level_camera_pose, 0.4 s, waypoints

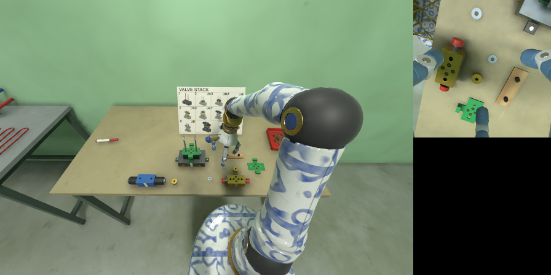R 81 573 409, -8 99 -11, 17 12 98, 95, tips 0 -56 147, 48 28 147, -48 28 147. Base. Head 0 48. Camera 732, 0 74 67, 100 0 0
R520643352492599489517512598095t500500500i500500500m500500500 B500500500 E500500

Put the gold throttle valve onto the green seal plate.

R537666340500599489502511599096m499500500
